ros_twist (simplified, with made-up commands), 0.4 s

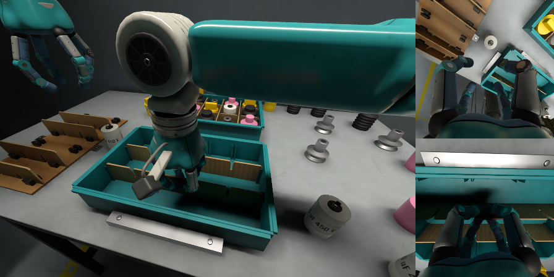R 326 112 44, 2 2 -100, 67 74 3, 11, tips 0 -13 122, 12 0 123, 0 12 123, -12 0 123. L 392 358 196, 0 1 -100, 99 -16 0, 56, tips 0 35 123, 34 0 123, 0 -34 123, -34 0 123. Base. Head 14 37. Camera 161 22 282, 78 20 -60, 25 -97 0

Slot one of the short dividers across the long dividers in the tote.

right_twist: {linear: {x: 0.000, y: -0.003, z: 0.049}, angular: {x: 0.00, y: 0.00, z: 0.00}}
right_gripper: {position: 0.042}
right_thumb: {thumb_x: 0.000, thumb_y: -0.044, thumb_z: 0.002}
right_index: {index_x: 0.046, index_y: 0.000, index_z: 0.000}
right_middle: {middle_x: 0.000, middle_y: 0.044, middle_z: 0.001}
right_ring: {ring_x: -0.044, ring_y: 0.000, ring_z: 0.001}
left_twist: {linear: {x: -0.034, y: 0.039, z: -0.017}, angular: {x: 0.00, y: 0.00, z: -0.10}}
left_gripper: {position: 0.047}
left_thumb: {thumb_x: 0.000, thumb_y: -0.009, thumb_z: 0.000}
left_index: {index_x: -0.009, index_y: 0.000, index_z: 0.000}
left_middle: {middle_x: 0.000, middle_y: 0.013, middle_z: 0.000}
left_ring: {ring_x: 0.012, ring_y: 0.000, ring_z: 0.000}
cmd_vel: {linear: {x: 0.000, y: 0.000}, angular: {z: 0.000}}
head: {pan: 0.00, tilt: 0.00}
